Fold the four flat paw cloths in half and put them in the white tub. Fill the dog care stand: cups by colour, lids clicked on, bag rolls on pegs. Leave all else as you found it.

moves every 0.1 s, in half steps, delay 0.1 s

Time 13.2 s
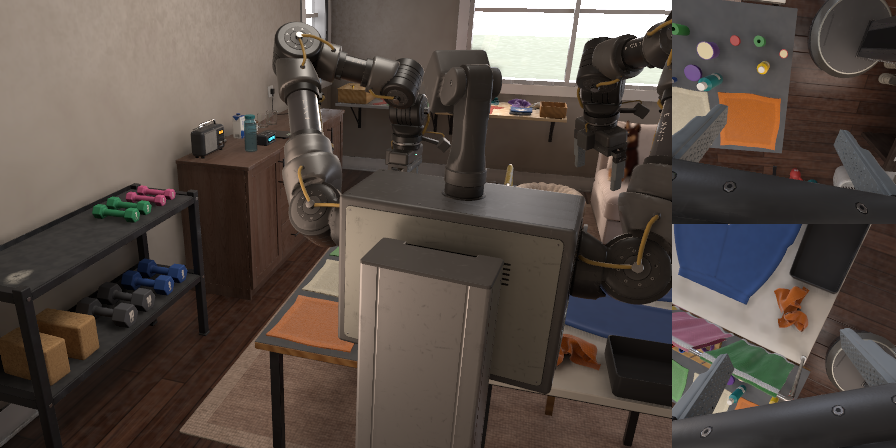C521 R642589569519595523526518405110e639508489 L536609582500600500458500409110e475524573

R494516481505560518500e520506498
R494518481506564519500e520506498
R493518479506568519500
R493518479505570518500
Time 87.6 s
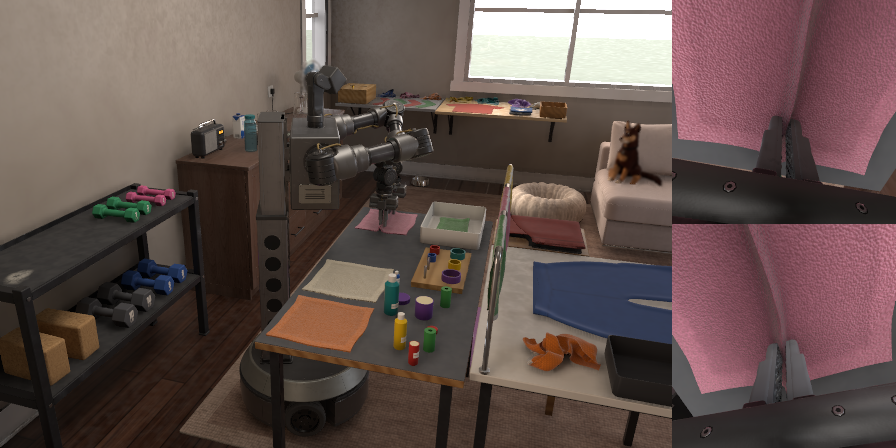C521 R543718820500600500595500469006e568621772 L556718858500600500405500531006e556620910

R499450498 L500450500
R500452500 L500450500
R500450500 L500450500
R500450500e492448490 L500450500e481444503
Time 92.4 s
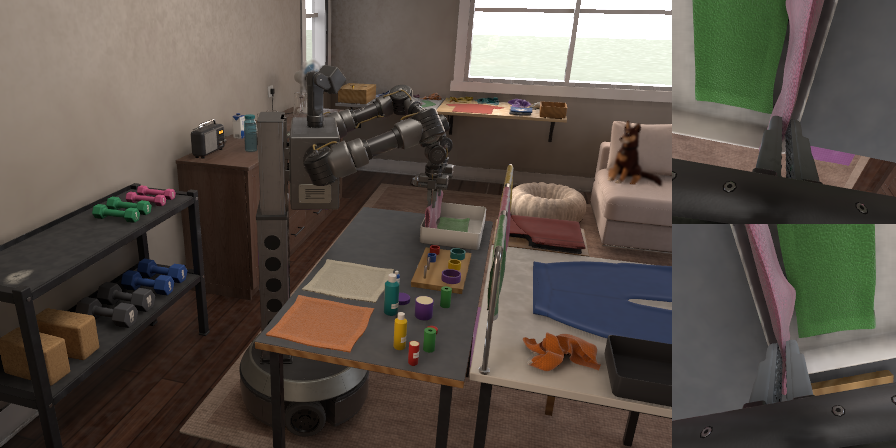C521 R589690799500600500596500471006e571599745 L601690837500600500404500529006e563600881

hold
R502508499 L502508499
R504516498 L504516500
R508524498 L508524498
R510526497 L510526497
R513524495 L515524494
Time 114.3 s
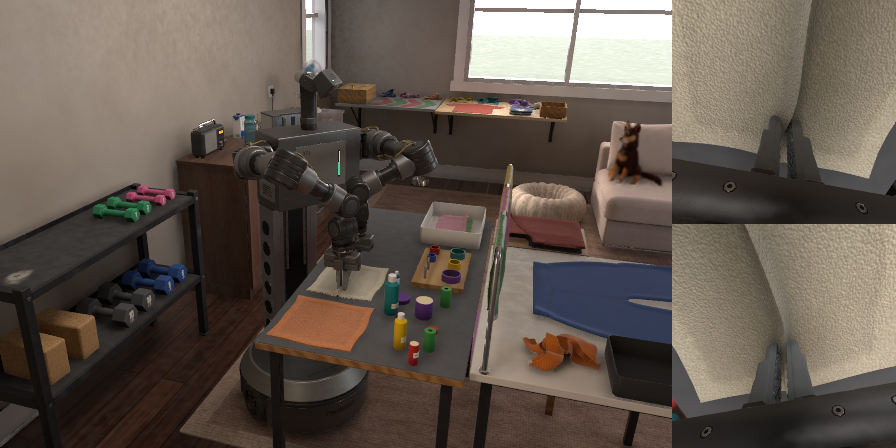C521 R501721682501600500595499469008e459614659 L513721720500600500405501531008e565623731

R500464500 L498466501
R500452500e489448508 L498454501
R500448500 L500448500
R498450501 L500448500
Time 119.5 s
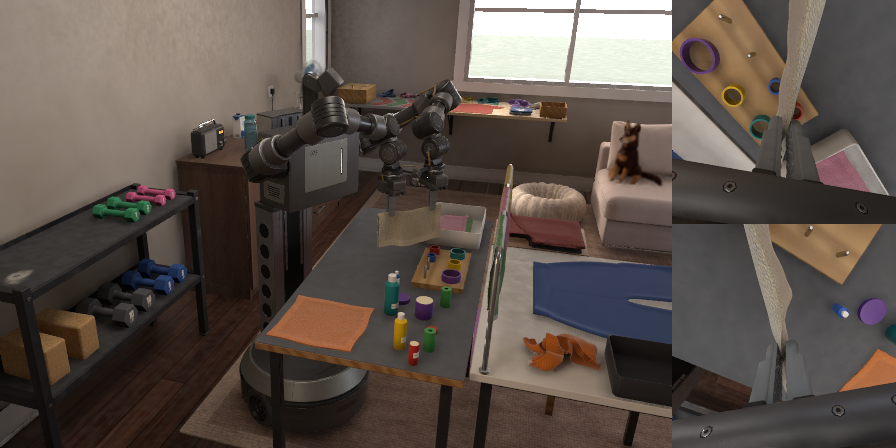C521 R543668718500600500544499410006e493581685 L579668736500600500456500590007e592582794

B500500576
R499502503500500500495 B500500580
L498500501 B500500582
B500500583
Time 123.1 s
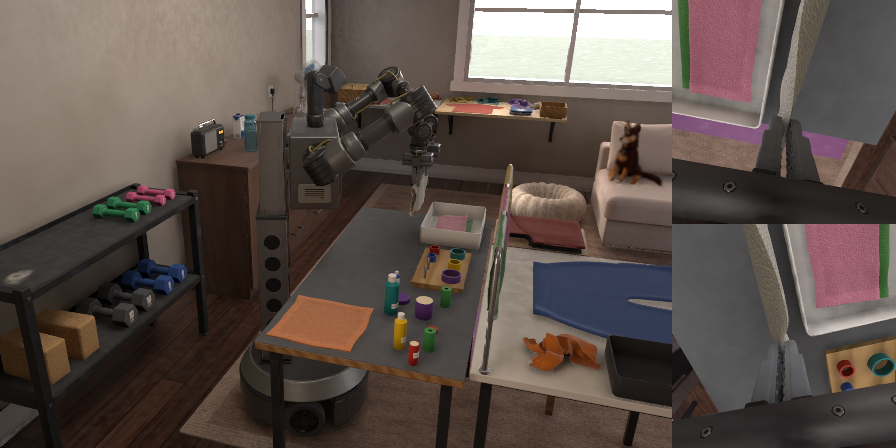C521 R573668799501600500595499469004e562581741 L585668837500600500405500530007e552582887

hold
hold
hold
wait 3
R509504500 L507504501
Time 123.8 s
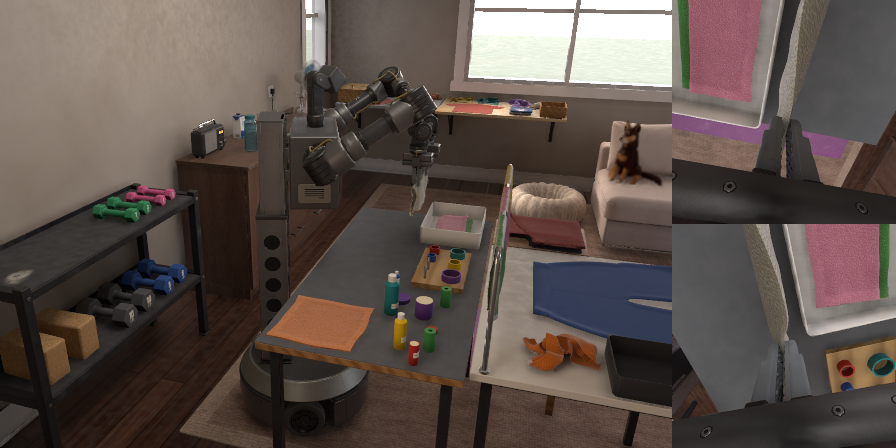C521 R573668799501600500595499469004e562581741 L585668837500600500405500530007e552582887

R518506499 L516506500
R527508499500498500500 L525508500
R532508501 L531510499
R534508500500498500500 L534508500500498500500
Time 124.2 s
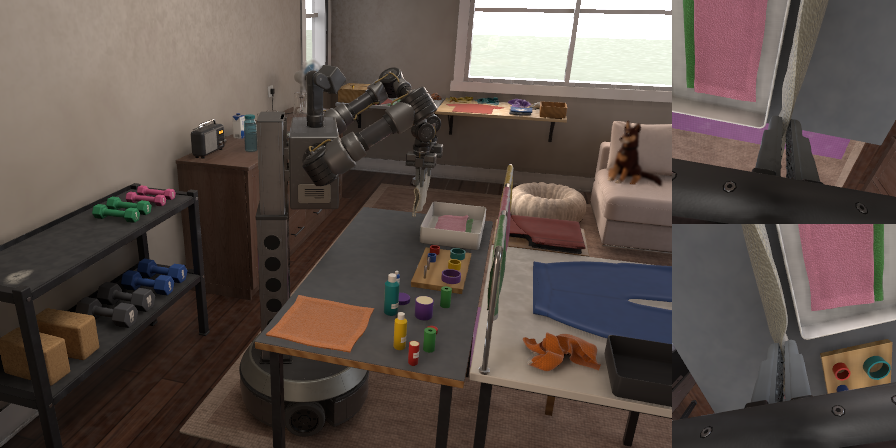C521 R577669799500600500595500470004e562582741 L589669837500600500405500530007e553583886

R536508499 L534508500
R536508499500498500500 L533508502
R535510501 L532510501
R532514501 L530514500
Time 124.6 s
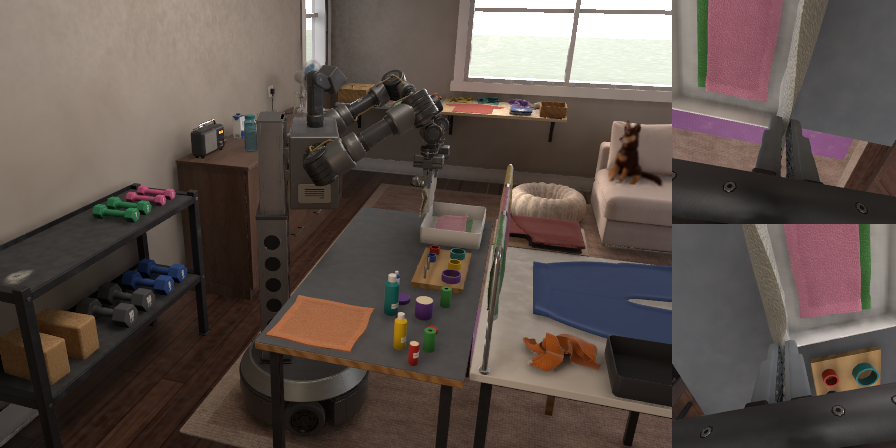C521 R584670799500600500596500471004e563584743 L596670838500600500404500530007e556585883

R527520499 L525520500502498499500
R515530499 L514530501
R504540500 L504540500
R498546501500498500500 L500546500
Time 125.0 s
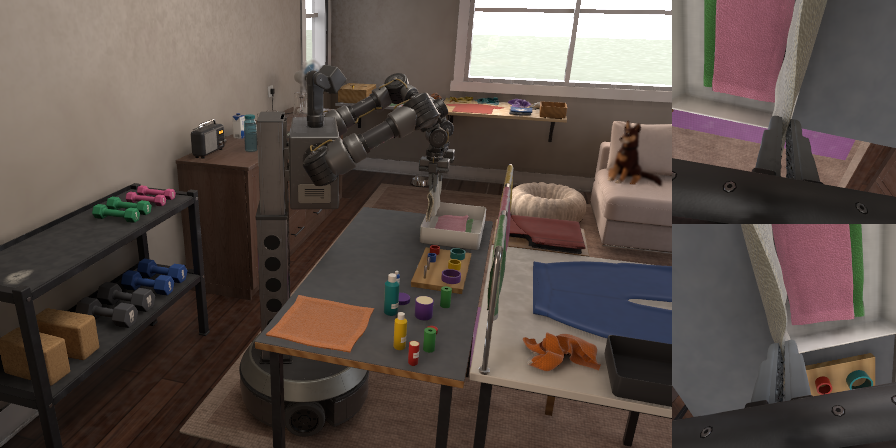C521 R589675799500600500596500471004e565587744 L600675838500600500404500529007e558588880

R498548501e508518502 L500548500
R500548500e508518502 L500548500
R500546500e508518502 L500546500
R500538500 L500538500
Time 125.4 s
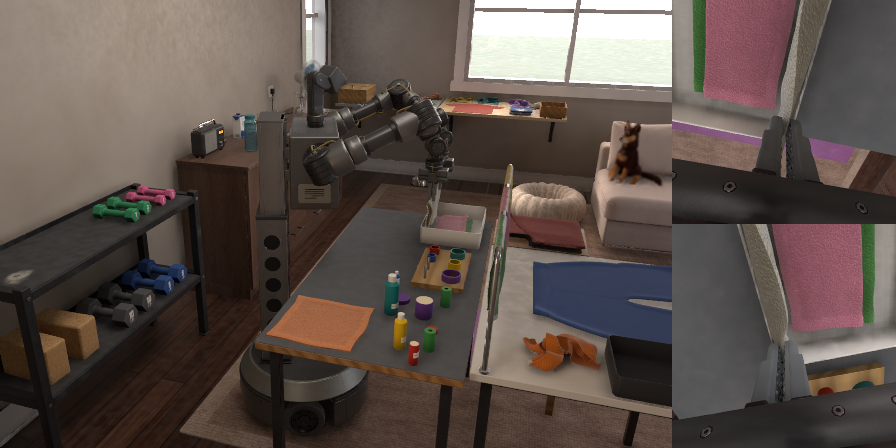C521 R589684799500600500596500471004e567592745 L600684838500600500404500529007e561594881

R500528500 L498528501
R499516498 L497516499
hold
hold
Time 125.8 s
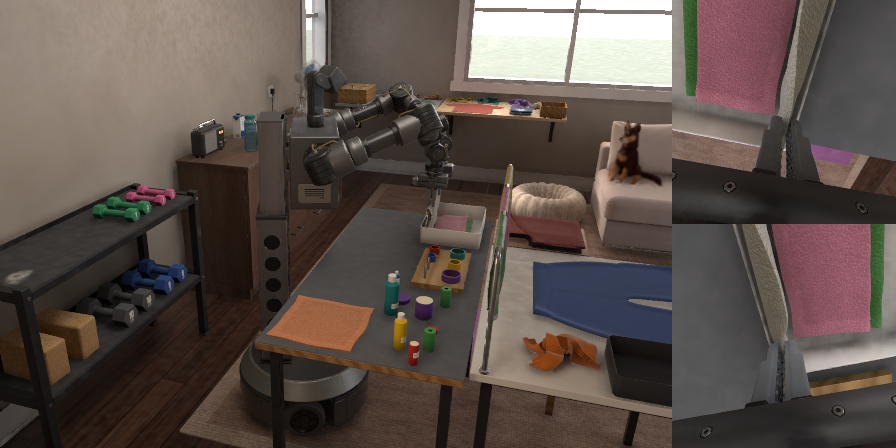C521 R589689799500600500596500471004e569596745 L600689838500600500404500529007e562598881

hold
hold
hold
hold
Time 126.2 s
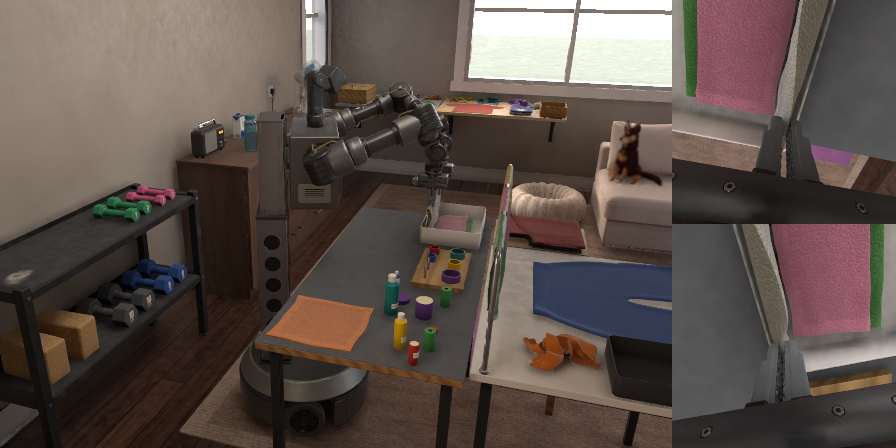C521 R589689799500600500596500471004e569596745 L600689838500600500404500529007e562598881

hold
hold
hold
hold
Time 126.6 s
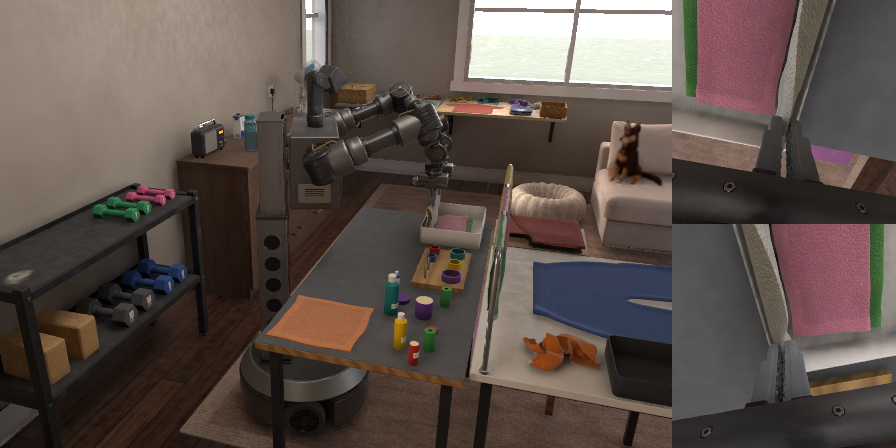C521 R589689799500600500596500471004e569596745 L600689837500600500404500529007e562598881

hold
hold
hold
hold
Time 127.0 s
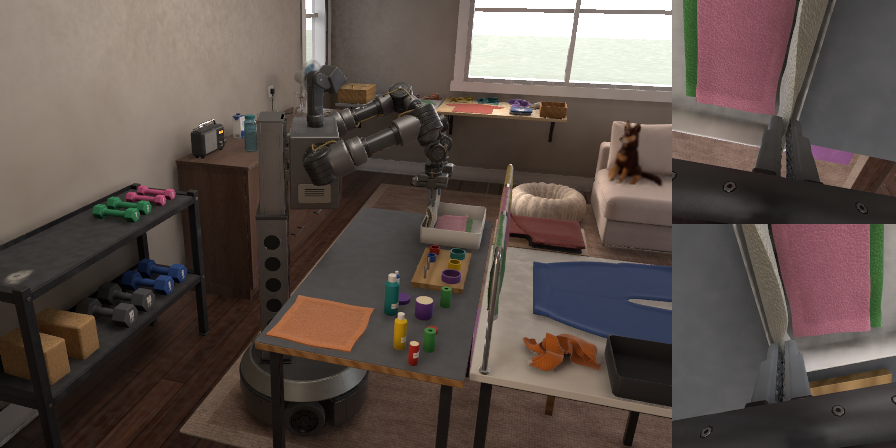C521 R589689799500600500596500471004e569596745 L600689838500600500404500529007e562598881

hold
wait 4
R502508499 L503508501
R504516500 L504516500
R508522498 L508522498e502502492
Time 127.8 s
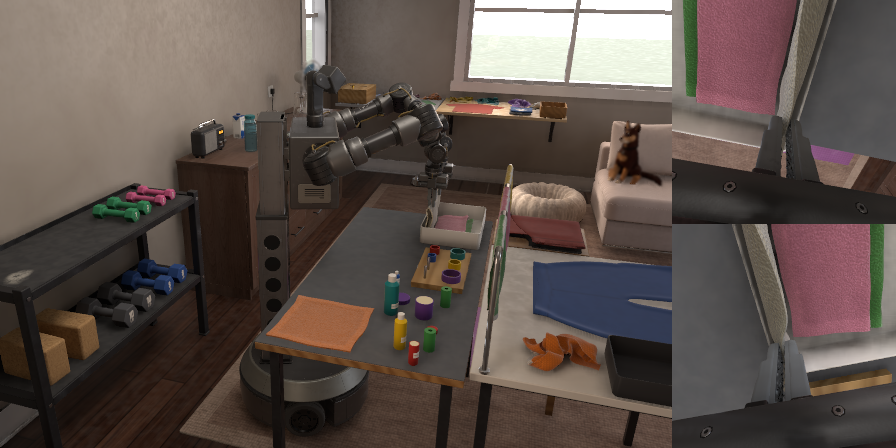C521 R589690799500600500596500471004e569596745 L601690838500600500404500529007e562598881

R510526497 L510526497
R513524495 L513522495
R517520493 L517520493
R521514493 L523514492
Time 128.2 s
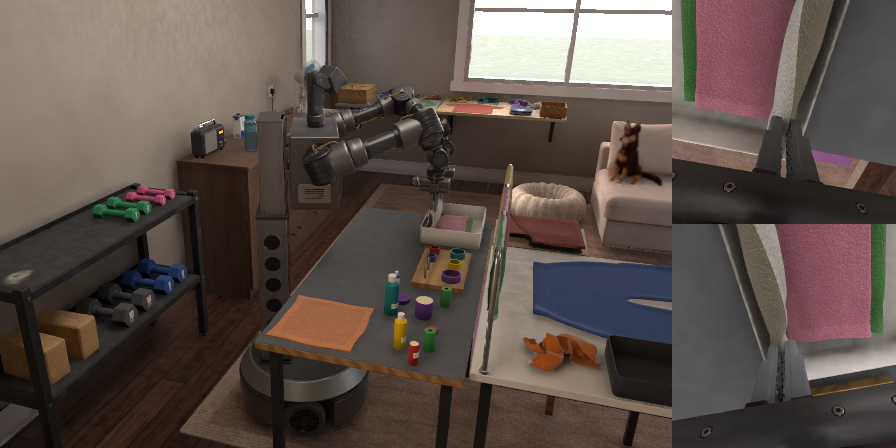C521 R591694798500600500596500471004e570600746 L603694837500600500404500529007e564601879

R523514492 L523514492
R525512491 L525512491
R525512491 L525512491
R525510491 L525512491
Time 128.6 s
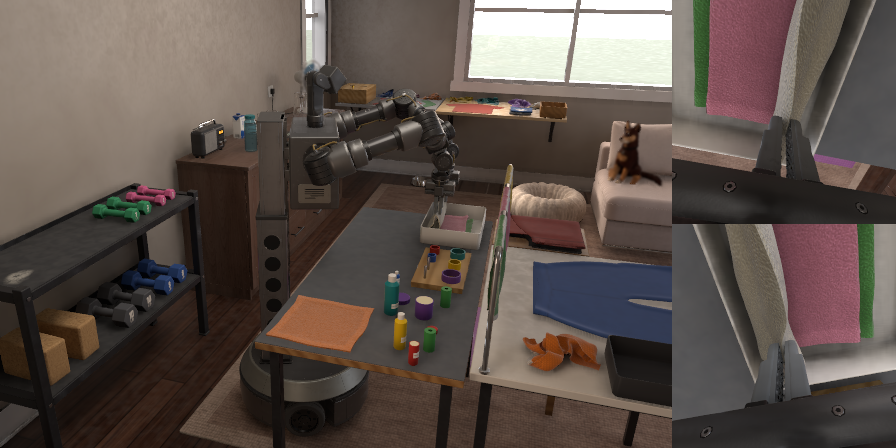C521 R596696797500600500596500471004e571602746 L608696835500600500404500529007e566603875

R523512492 L523512492
R523512492 L523512492
R523514492 L523512492
R523514492 L523514492
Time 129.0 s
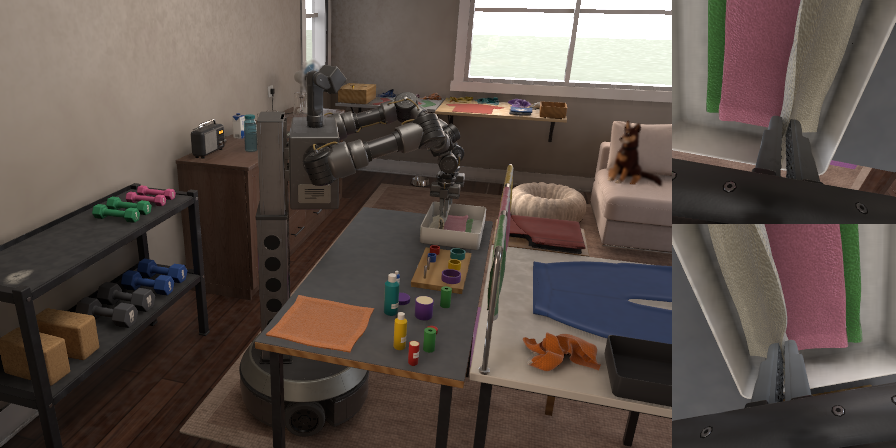C521 R601698795500600500596500471004e572604746 L613699834500600500404500529007e567606870

R523516492 L523514492
R523516492 L523516492
R521516493 L523516492
R521516493 L521516493
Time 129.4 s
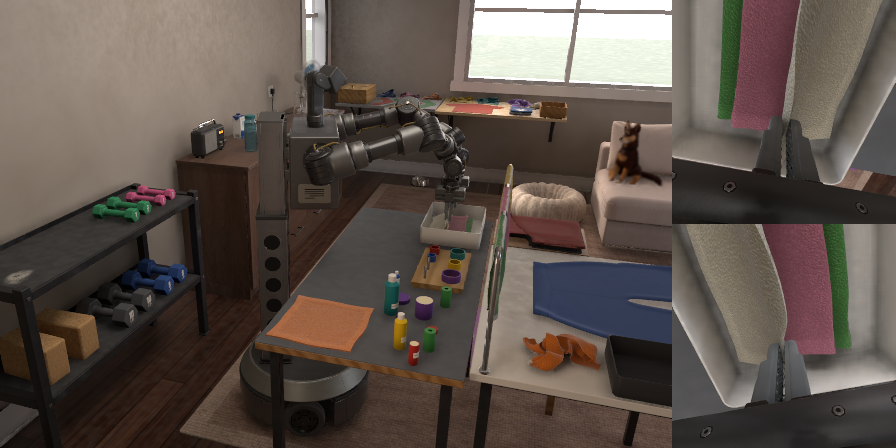C521 R607702793500600500596500471004e573608747 L618702832500600500404500529007e569611863

R521518493 L521516493
R521518493 L521518493
R519518494 L521520493e505526479
R519518494 L519520494e504524477
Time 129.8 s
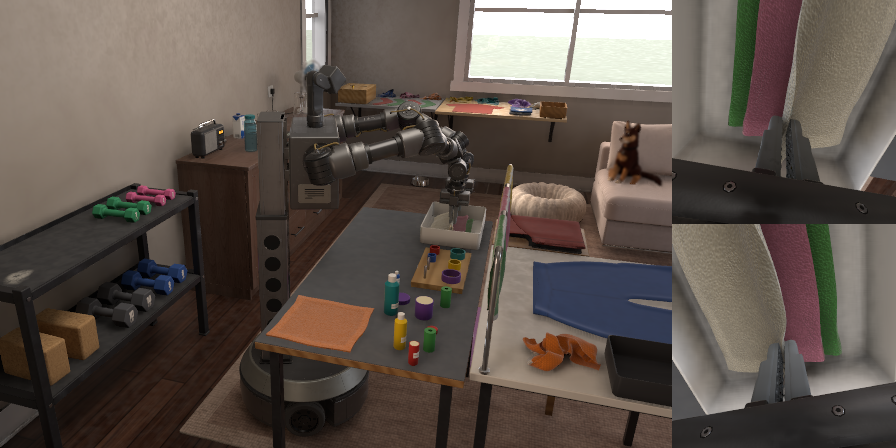C521 R610705792500600500596500471004e573610748 L622704830500600500404500529007e570614859

R521518493 L519520494
R521518493 L521518493
R519518494 L521518493
R515516494 L517516493e502524474
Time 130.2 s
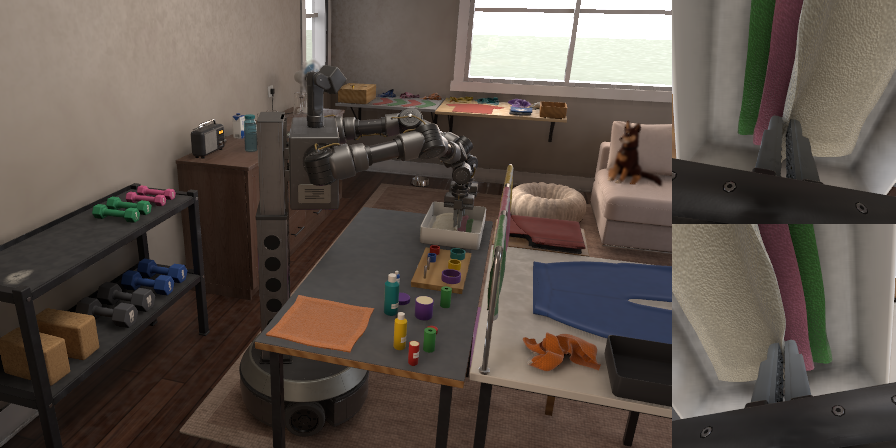C521 R615708791500600500596500471004e574614749 L626708829500600500404500529007e570620854

R511512496 L511512496e500520479
R508506498
L502502499
R500502500
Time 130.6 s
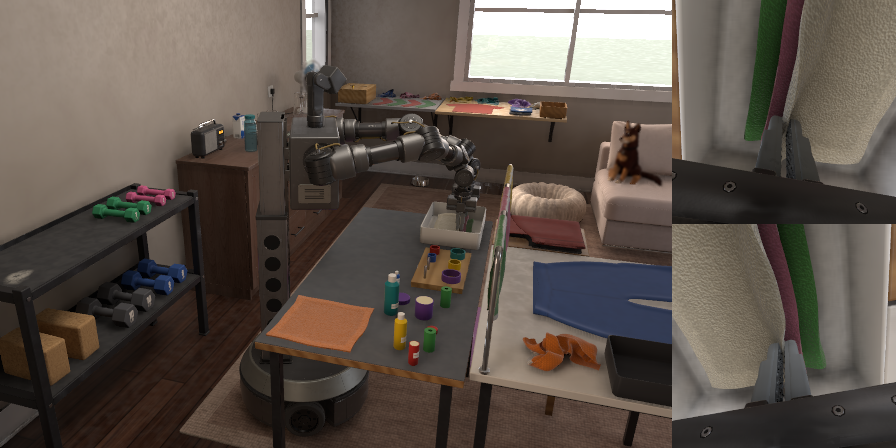C521 R617710790500600500596500471004e574616751 L628710828500600500404500529007e570625849

hold
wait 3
L501502502
hold
hold
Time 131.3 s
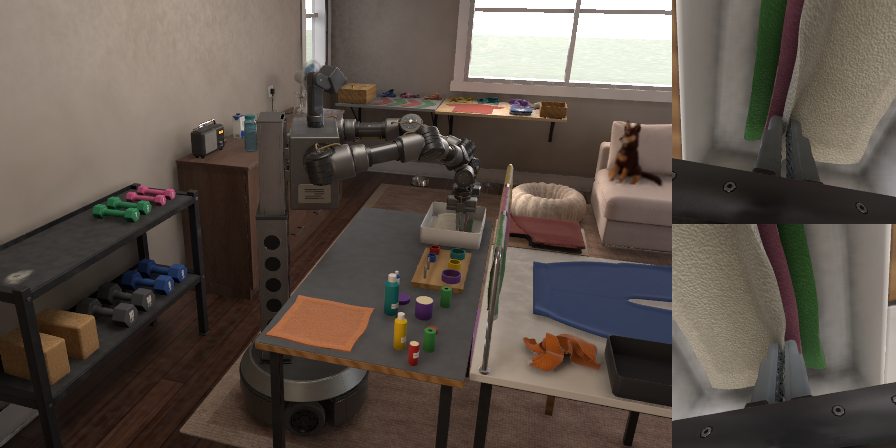C521 R617710790500600500596500471004e574616751 L628710828500600500404500529007e570625849

hold
R500502500500500500510
R500502500500500500504
R500502500500500500512 L500502500500500500510
R502500499
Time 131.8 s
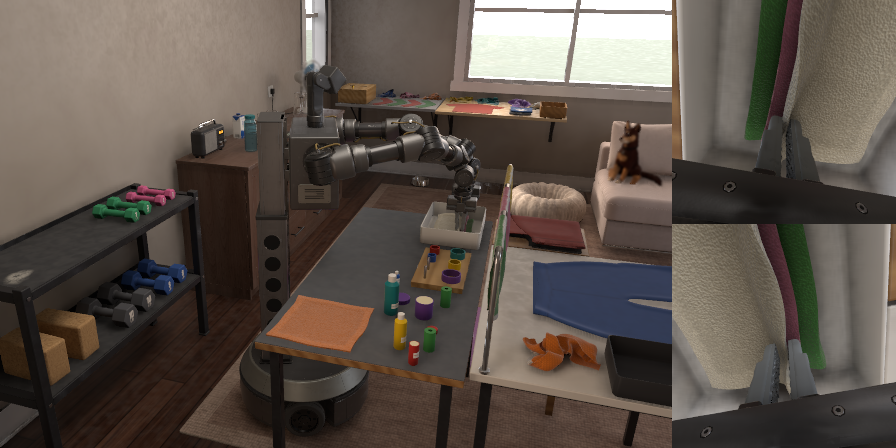C521 R617710790500600500596500471014e574616751 L628710829500600500404500529007e570625849

hold
hold
hold
hold
R500502500500500500510 L502500499500500500510
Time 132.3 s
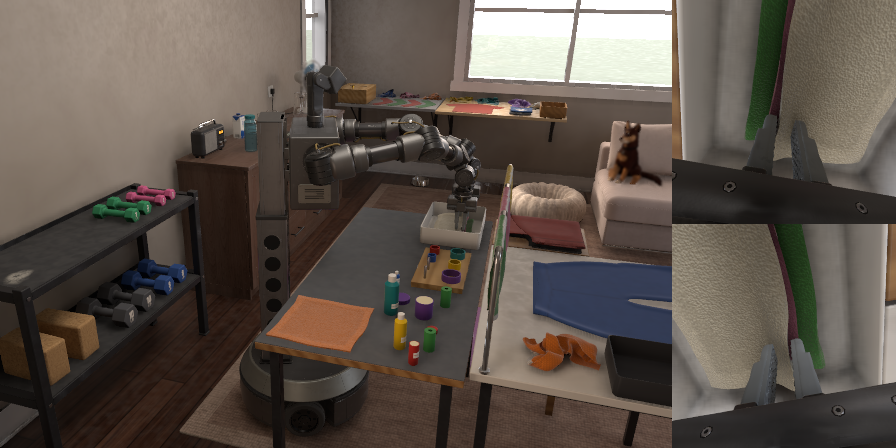C521 R617710790500600500596500471016e574616751 L628710829500600500404500529017e570625849

hold
hold
hold
R500502500500500500510 L500502500500500500510
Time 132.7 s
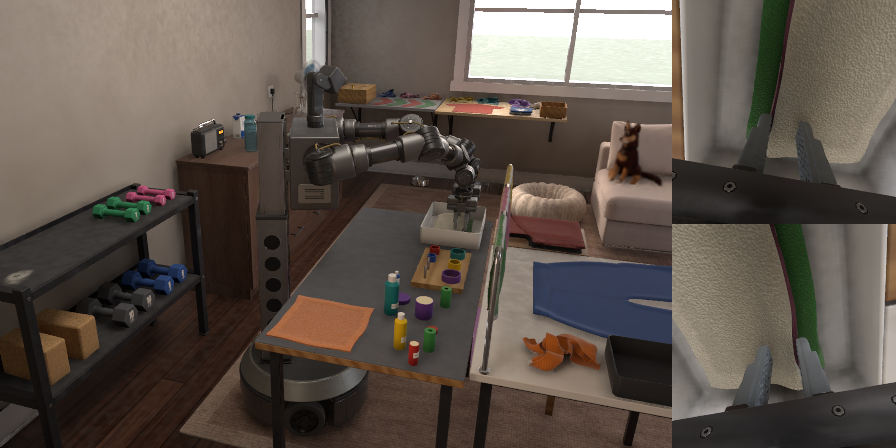C521 R617710790500600500596500471026e574616751 L629710828500600500404500529027e570625848

R500500500
hold
hold
R500500500500500500509 L500498500500500500509
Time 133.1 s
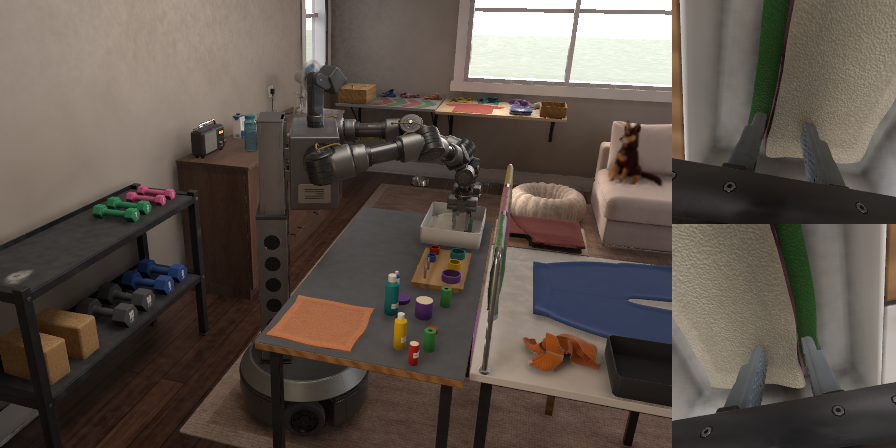C521 R617709790500600500596500471036e574616751 L629710828500600500404500529037e570625848

R502496499 L500496500
R500486500 L500486500
R498472501 L498472501
R498460501500500500504 L498460501500500500504
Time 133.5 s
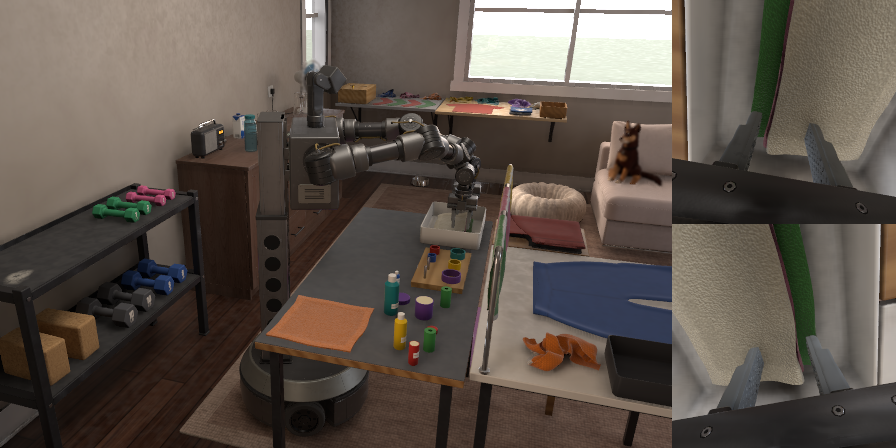C521 R617707790500600500596500471045e574615751 L629707828500600500404500529046e570624848

R497456499 L498456501
R492454502 L492454502
R482450505 L482448505
R471444509 L471444509
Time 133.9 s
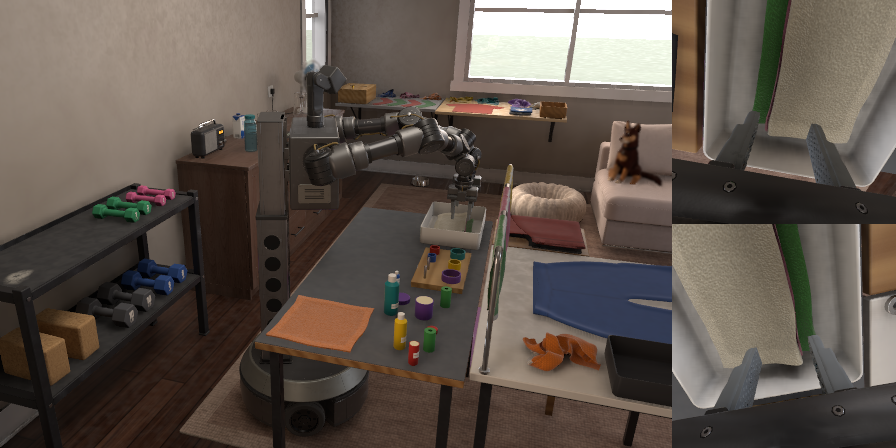C521 R616698790500600500596500471049e573609749 L628698829500600500404500529050e570618850

R462440514 L464438513
R459436513 L459436513
R459436513 L459436513
R465444510 L463446511e476436540
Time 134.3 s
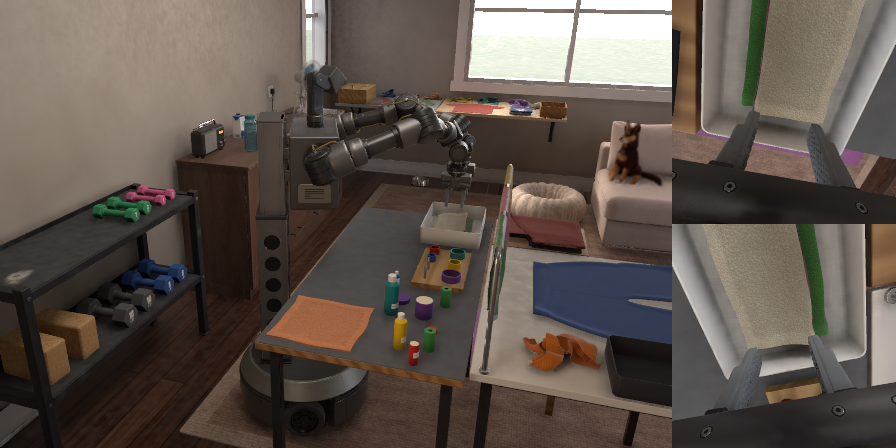C521 R609685793500600500596500471049e570600747 L621685831500600500404500529050e568606860

R471458509 L471456509e478442526
R482476505 L481474506e484462513
R492490502 L492490502e491482505
hold
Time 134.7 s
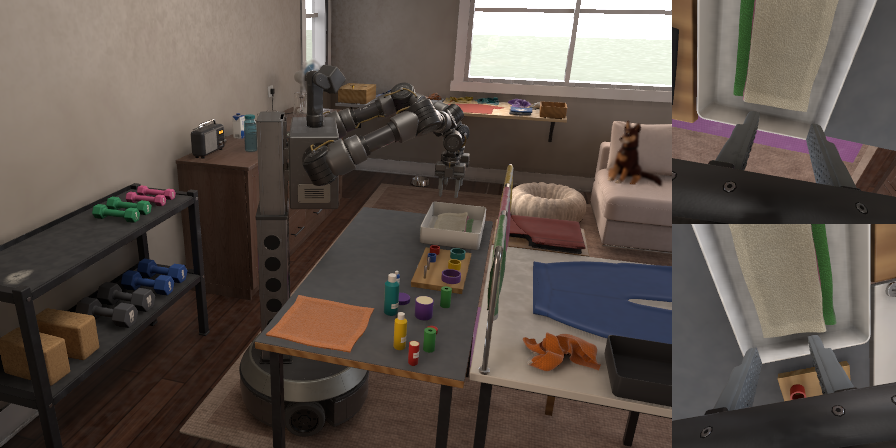C521 R604677794500600500596500471049e568593745 L615677833500600500404500529050e564596866

hold
hold
R476496515 L474496512
R452492529 L451492522
